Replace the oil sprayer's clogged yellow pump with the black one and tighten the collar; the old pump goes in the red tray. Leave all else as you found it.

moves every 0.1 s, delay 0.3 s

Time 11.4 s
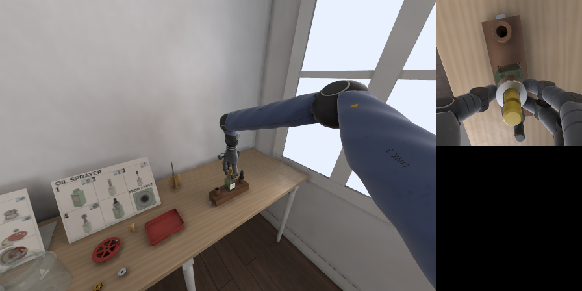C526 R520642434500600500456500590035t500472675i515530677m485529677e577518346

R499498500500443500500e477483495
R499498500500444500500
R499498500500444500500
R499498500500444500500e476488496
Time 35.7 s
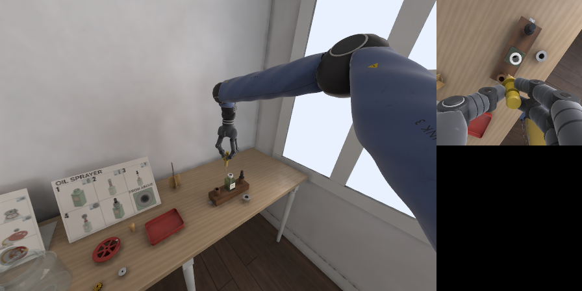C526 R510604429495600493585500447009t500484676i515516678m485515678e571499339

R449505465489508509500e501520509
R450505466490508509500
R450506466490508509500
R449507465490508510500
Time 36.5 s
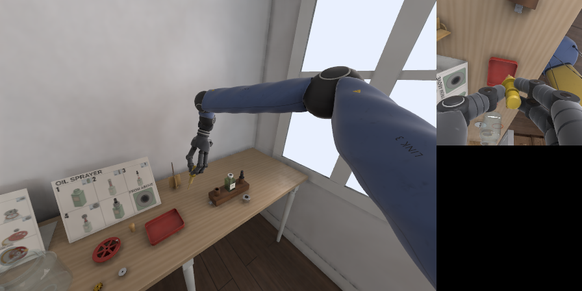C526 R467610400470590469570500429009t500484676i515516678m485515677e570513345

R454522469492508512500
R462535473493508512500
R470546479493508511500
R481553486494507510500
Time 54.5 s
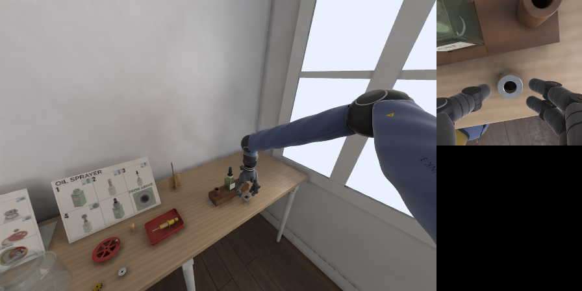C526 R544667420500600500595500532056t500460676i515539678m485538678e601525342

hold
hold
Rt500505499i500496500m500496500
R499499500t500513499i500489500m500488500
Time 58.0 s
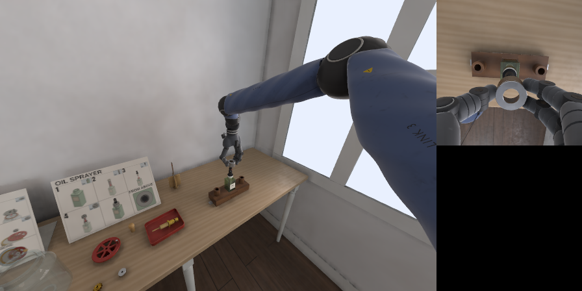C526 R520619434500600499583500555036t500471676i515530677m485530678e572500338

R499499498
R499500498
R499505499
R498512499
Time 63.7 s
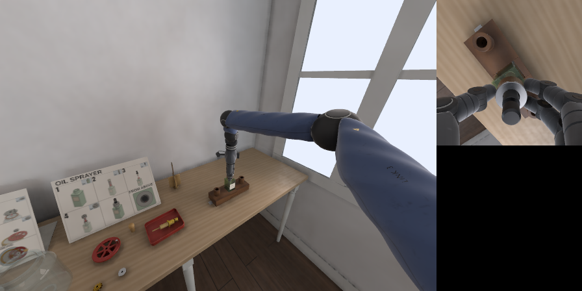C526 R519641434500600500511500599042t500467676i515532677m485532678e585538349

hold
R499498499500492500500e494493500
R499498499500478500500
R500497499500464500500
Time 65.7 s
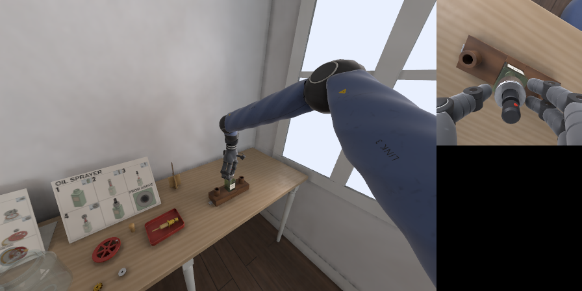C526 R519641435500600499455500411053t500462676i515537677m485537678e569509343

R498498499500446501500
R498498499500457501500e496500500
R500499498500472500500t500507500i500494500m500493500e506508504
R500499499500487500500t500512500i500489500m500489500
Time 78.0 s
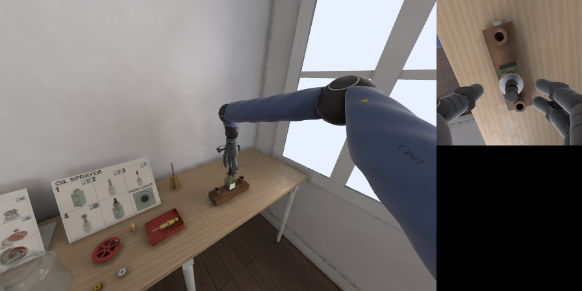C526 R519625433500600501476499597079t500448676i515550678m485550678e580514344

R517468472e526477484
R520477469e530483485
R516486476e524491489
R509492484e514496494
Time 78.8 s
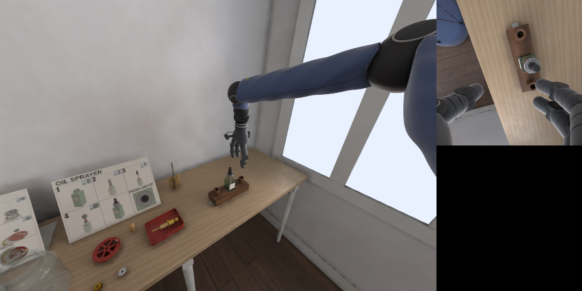C526 R529604420500600501476499597080t500448676i515550678m485550678e593495332

hold
hold
hold
hold
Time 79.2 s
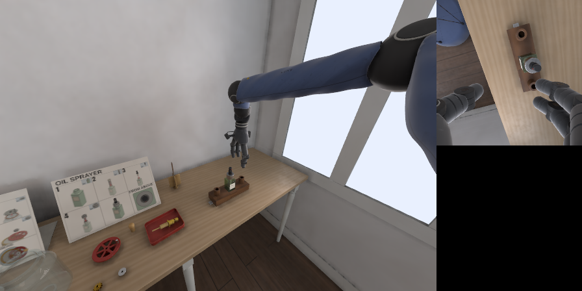C526 R529604419500600500476500597080t500448676i515550678m485550678e593495332

hold
hold
hold
hold
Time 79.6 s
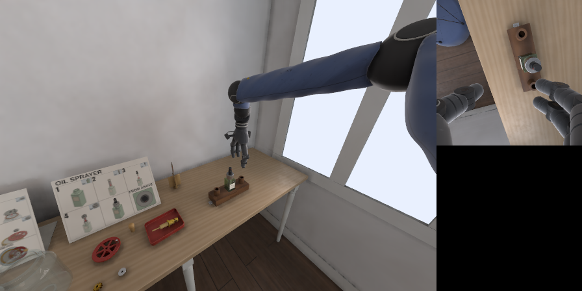C526 R529604419500600500476500597080t500448676i515550678m485550678e593495332

hold
hold
hold
hold
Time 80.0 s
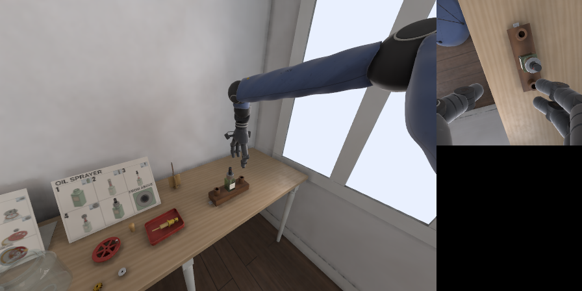C526 R529604419500600500476500597080t500448676i515550678m485550678e593495332

done
